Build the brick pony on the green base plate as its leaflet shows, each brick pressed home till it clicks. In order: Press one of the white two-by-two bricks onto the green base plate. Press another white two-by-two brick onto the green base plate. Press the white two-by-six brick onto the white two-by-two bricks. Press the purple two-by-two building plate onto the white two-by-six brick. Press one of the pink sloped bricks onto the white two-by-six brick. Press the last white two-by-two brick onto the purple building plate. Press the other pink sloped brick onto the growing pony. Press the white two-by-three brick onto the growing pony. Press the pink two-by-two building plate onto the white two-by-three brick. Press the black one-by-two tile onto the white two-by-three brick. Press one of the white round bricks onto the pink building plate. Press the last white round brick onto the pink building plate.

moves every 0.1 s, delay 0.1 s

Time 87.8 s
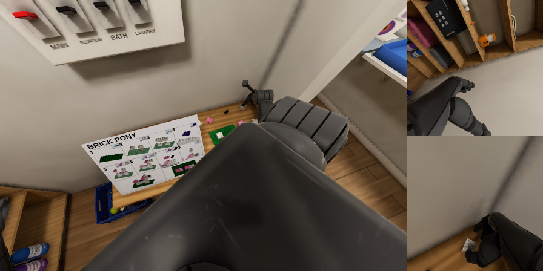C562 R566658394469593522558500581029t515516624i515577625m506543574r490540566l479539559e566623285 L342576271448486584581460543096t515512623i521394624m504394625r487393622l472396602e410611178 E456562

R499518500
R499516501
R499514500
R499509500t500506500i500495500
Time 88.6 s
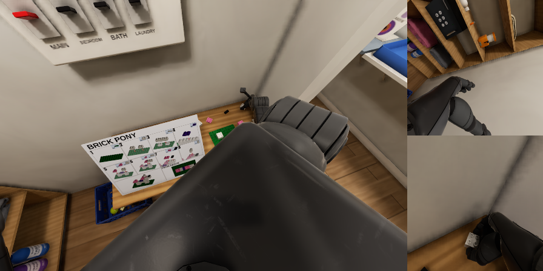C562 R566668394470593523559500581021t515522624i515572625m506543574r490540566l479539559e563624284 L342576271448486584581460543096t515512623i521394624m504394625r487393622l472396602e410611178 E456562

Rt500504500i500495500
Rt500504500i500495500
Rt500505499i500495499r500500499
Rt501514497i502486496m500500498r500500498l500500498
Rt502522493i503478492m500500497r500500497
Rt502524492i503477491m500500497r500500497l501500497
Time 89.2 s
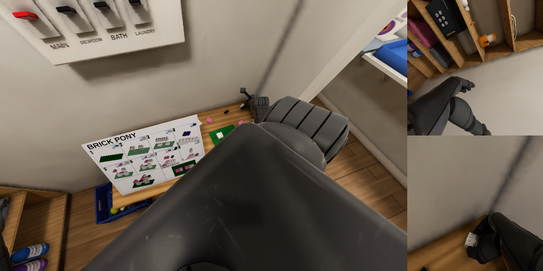C562 R566668393470593523559500581015t515525625i515567626m506543574r490540566l479540559e563624284 L342576271448486584581460543096t515512623i521394624m504394625r487393622l472396602e410611178 E456562

Rt502525492i503476492m500500497r500500497
Rm500500497r500500497l501501498
Rm500500497r500500497l500500498
Rm500500497r500500497l500500498
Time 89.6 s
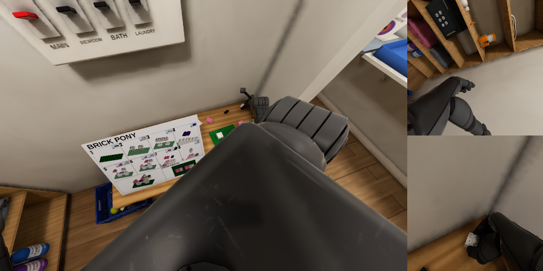C562 R566668393470593522559500581014t515526624i515566625m506543569r490540561l479540556e563624284 L342576271448486584581460543096t515512623i521394624m504394625r487393622l472396602e410611178 E456562

hold
Rm500500497r500501497l500501498
hold
R499494500m500500497l500501498
R499486500
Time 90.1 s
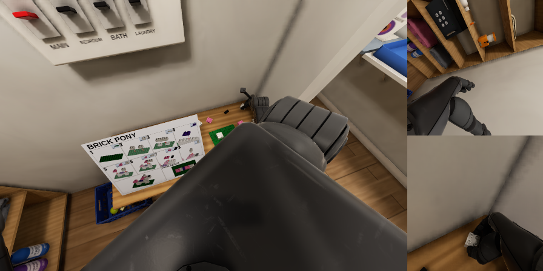C562 R566668393470593522559500581014t515526624i515566625m507543565r491540558l479541553e563624284 L342576271448486584581460543096t515512623i521394624m504394625r487393622l472396602e410611178 E456562

R500477498499500500500m500501498r499501499l500501498
R502469495498498501500
R504462489497496502500
R506456483495495502500m500501500r500502499
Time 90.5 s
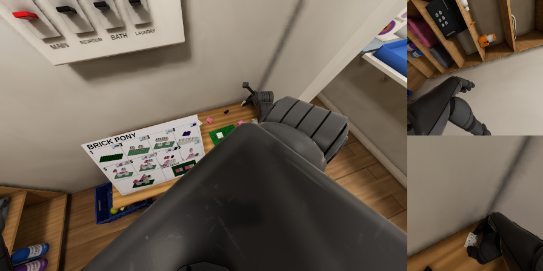C562 R566657392468593520557502582015t515526624i515566625m507544563r490541557l478542551e565624284 L342576271448486584581460543096t515512623i521394624m504394625r487393622l472396602e410611178 E456562

R505450478493494502500
R503449476491494502500
R497453477490495502500
R491461481489498502500
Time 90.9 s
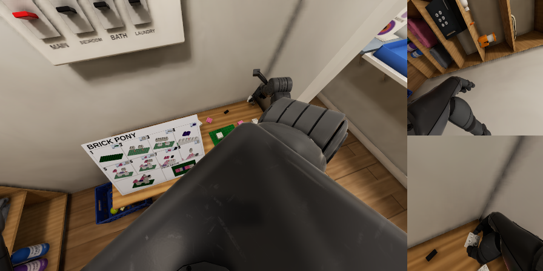C562 R568637382465593509551511585015t515526624i515566625m507545563r490543556l478542550e575619283 L342576271448486584581460543096t515512623i521394624m504394625r487393622l472396602e410611178 E456562

R481474486489501500500
R470491492489506499500
R461509497490510498500
R456522500492514497500
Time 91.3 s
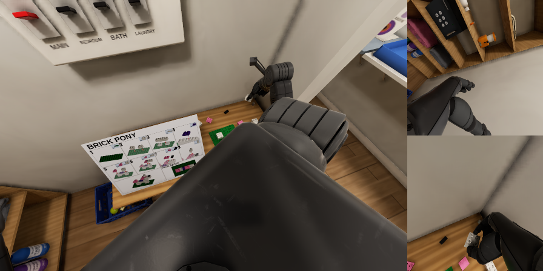C562 R559630376465593497555524580015t515526624i515566625m507545563r490543556l478542550e577617290 L342576271448486584581460543096t515512623i521394624m504394625r487393622l472396602e410611178 E456562

R455529498495517497500
R457531493499519497500
R465528482503519496500
R476520469507519495500e479513463
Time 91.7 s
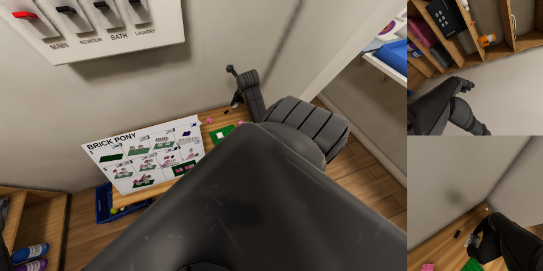C562 R543640375468595499572525565015t515526624i515566625m507545563r490543556l478542550e566622292 L342576271448487584581460543096t515512623i521394624m504394625r487393622l472396602e410611178 E456562

R489512457511519494500e498505451
R498508448514517494500e520495444
R504511449515514494500e533486448
R507520457512511495500e534482460
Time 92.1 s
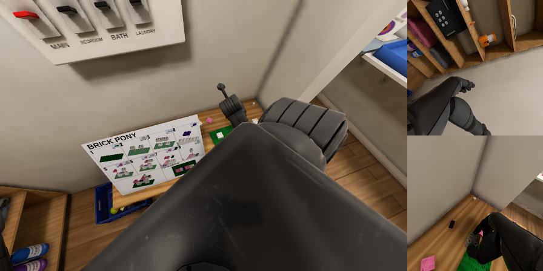C562 R538647359478595520588511546015t515526624i515566625m507545563r490543556l478542550e564624274 L343576271448486584581460543096t515512623i521394624m504394625r487393622l472396602e410611178 E456562

R506526472508507497500e528483477
R503528486504503499500e518489490
R501521496e507496497
R501510500500500500500e502499499
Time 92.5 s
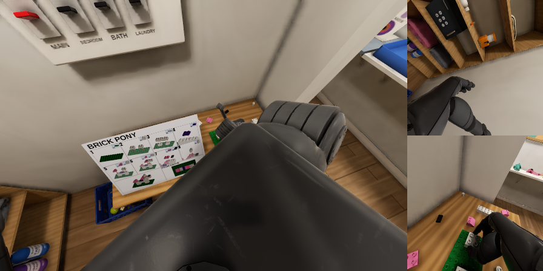C562 R540656347486593535593500536015t515526624i515566625m507545563r490543556l478542550e575618262 L342576271448486584581460543096t515512623i521394624m504394625r487393622l472396602e410611179 E456562

R500502501
hold
hold
hold
hold
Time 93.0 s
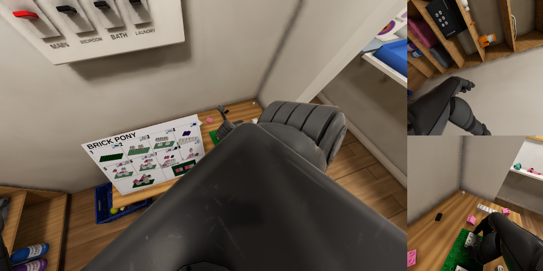C562 R540659346486592535593500536015t515526624i515566625m507545563r490543556l478542550e576618262 L342576271448486584581460543096t515512623i521394624m504394625r487393622l472396602e410610178 E456562

R500500502
hold
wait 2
R499503500e502499503
R498507499e505498504
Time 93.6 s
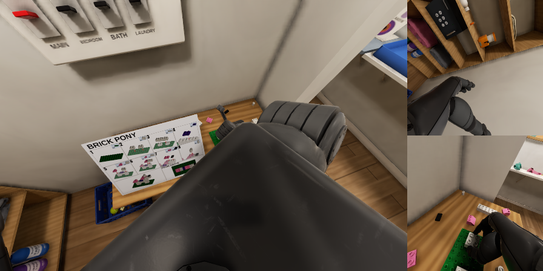C562 R540659347486592535593500536015t515526624i515566625m507545563r490543556l478542550e576618262 L342576271448486584581460543096t515512623i521394624m504394625r487393622l472396602e410610178 E456562

R498509498501500500500e504498502
R498509498
R499508499
R499508501
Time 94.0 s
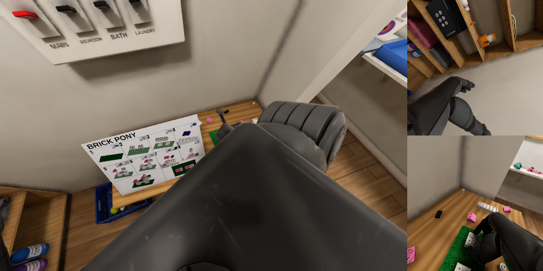C562 R540662346486592536593500536015t515526624i515566625m507545563r490543556l478542550e577617262 L342576271448486584581460543096t515512623i521394624m504394625r487393622l472396602e410610178 E456562

R499507501
R499504501
R500503501
R500503501
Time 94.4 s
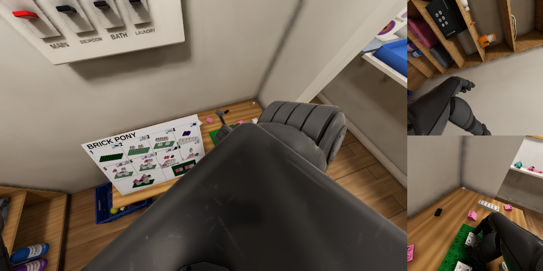C562 R540665346486592536593500536015t515526624i515566625m507545563r490543556l478542550e577617262 L342576271448486584581460543096t515512623i521394624m504394625r487393622l472396602e410610178 E456562

R500504501e503498504
R500504500e505498507
R500504500e504498505
Rt501524492i504476491
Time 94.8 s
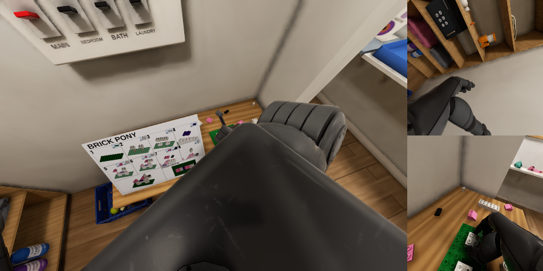C562 R540666346486592537593500536015t515526624i515566625m507545563r490543556l478542550e578617264 L342576271448486584581460543096t515512623i521394624m504394625r487393622l472396602e410611179 E456562

hold
hold
R500504500t501528491i505473490
R499506500t501530489i505471488
R499507500t502531489i505470488
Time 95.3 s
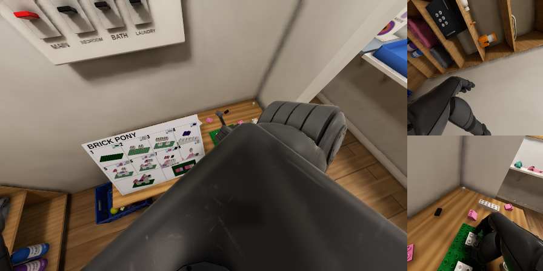C562 R540666346486592537593500536015t515526624i516566625m507545563r490543556l478542550e578617264 L342576271448486584581460543096t515512623i521394624m504394625r487393622l472396602e410611179 E456562

R499508501
R499509501
R498509500
R498510500
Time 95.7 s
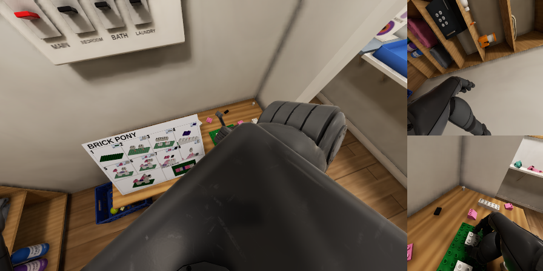C562 R540667346486592537593500536014t516526624i517566625m507545563r490543556l478542550e578617264 L342576271448486584581460543096t515512623i521394624m504394625r487393622l472396602e410611179 E456562

R499511500t502530489
R499511500
hold
hold
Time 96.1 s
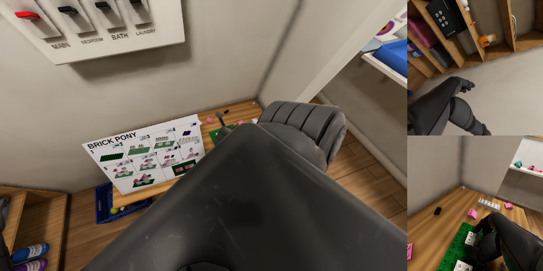C562 R540667346486592538593499536014t516527624i517567625m507545563r490543556l478542550e578617264 L342576271448486584581460543096t515512623i521394624m504394625r487393622l472396602e410611179 E456562

hold
R499509500t501516496i501484495
R499507500t501500500i500499500
R499505501t500499500i500501500
R500502501t499498500i500501500
R500501501t499498500i500502500
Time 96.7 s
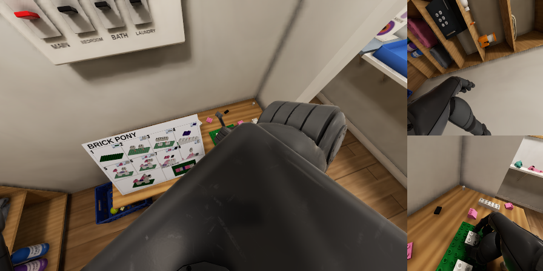C562 R539667346486592537593500536017t517525624i517568625m507545563r490543556l478542550e578617264 L342576271448486584581460543096t515512623i521394624m504394625r487393622l472396602e410611179 E456562

R500500501t499497500i500502500
R500499501t499492500i499508500m500499504r500499504l500499503
R500498501t499496500i498506500m500499506
R500490501t499495500i498507500m500500506r500499503l501498506
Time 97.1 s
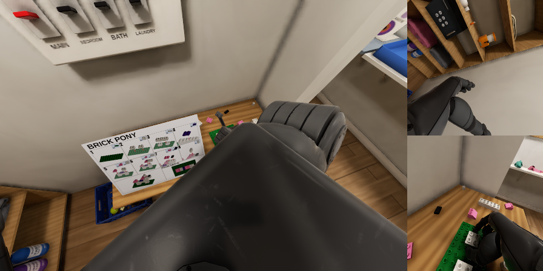C562 R539667346486592536593500536021t516522624i517571625m507545564r490543556l478542551e578617263 L342576271448486584581460543096t515512623i521394624m504394625r487393622l472396602e410611178 E456562

R501483502i499502500m500500506r500498506l500499503e505498503
R508481504m500499505r500499505l500500503e509495504
R518482507499501499500r500499505l500500503e513493503
R532484511499502499500m500500502l500500502e519488502
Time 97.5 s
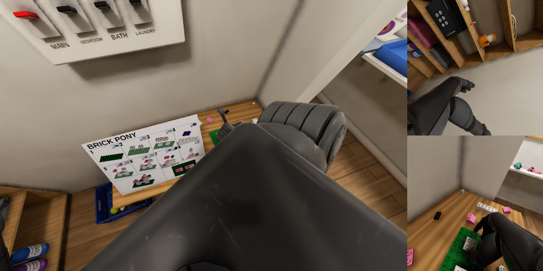C562 R542661346486592536593500536028t515517624i516577625m507543573r490540564l478540556e580616264 L342576271448486584581460543096t515512623i521394624m504394625r487393622l472396602e410611178 E456562

R543485514499503500500e524483501
R550490516499503500500r500500501l501500501e527479499
R552495516499502499500e525479498
R553499516499502499500e523479497
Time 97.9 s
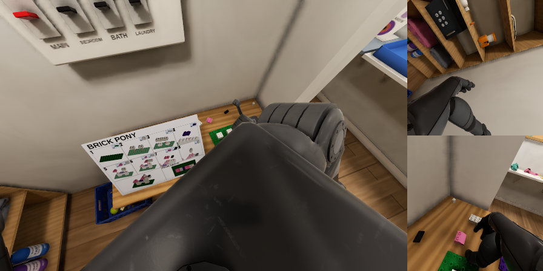C562 R560656352488593535594500533029t515517624i516577625m507544574r490540566l479540558e589609264 L342576271448486584581460543096t515512623i521394624m504394625r487393622l472396602e410611178 E456562

R550501514l500499501e520480497
R540502511e515484498
R529502507500501500500
R515500504
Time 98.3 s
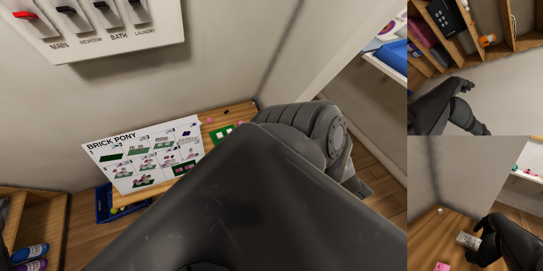C562 R579656357488593535595500531029t515517624i516577625m507544574r490540566l479539560e597601263 L342576271448486584581460543096t515512623i521394624m504394625r487393622l472396602e409610178 E456562

hold
hold
hold
hold
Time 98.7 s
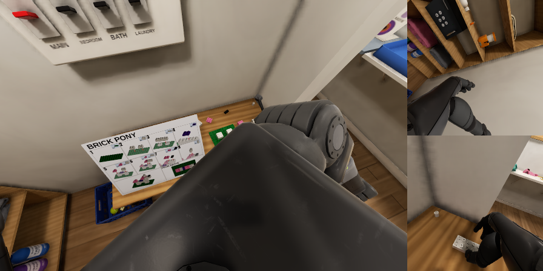C562 R582656358488593535595500531029t515517624i516577625m507544574r490540566l479539560e598600263 L342576271448486584581460543096t515512623i521394624m504394625r487393622l472396602e409611178 E456562

hold
R498500500
hold
R499500500
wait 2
R499509499
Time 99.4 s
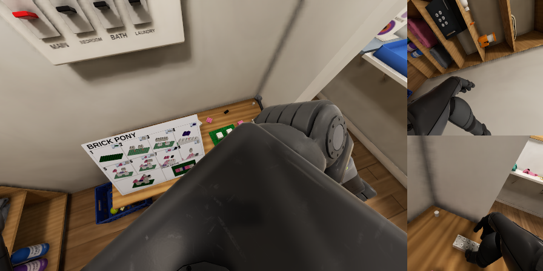C562 R582657357489593535595500531029t515517624i516577625m507544574r490540566l479539560e598600263 L342576271448486584581460543096t515512623i521394624m504394625r487393622l472396602e409611178 E456562

R500518499
R500520499
R500517500e496504500
R499515500e497503501
